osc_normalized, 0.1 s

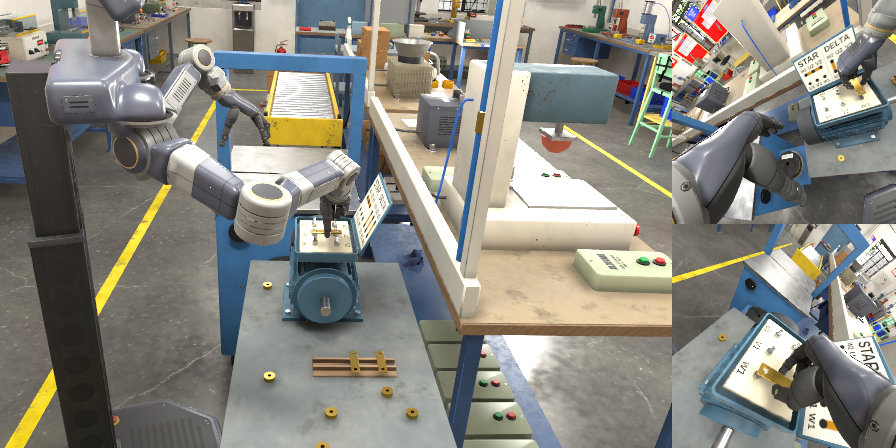R 507 -138 1008, 1 3 -100, 32 95 3, 8, tips 15 30 124, 16 61 126, 7 44 69, -10 41 61, -22 40 55. L 351 88 1182, 0 0 -100, -100 0 0, 96, tips 15 12 123, 21 -106 124, 4 -106 125, -13 -107 122, -28 -104 102. Base. Camera 10 -1350 1631, 36 83 -42, 93 -37 5

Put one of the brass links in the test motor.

[0.002, 0.006, -0.011, 0.000, 0.000, 0.000, 1.00, 0.000, 0.000, 0.000, 0.000, 0.000, 0.000, 0.000, 0.000, 0.000, 0.000, 0.000, 0.000, 0.000, 0.000, 0.000, 0.000, 0.000, 0.000, 0.000, 0.000, 0.000, -1.00, 0.000, 0.000, 0.000, 0.000, 0.000, 0.000, 0.000, 0.000, 0.000, 0.000, 0.000, 0.000, 0.000, 0.000, 0.000, 0.000, 0.000, 0.000]
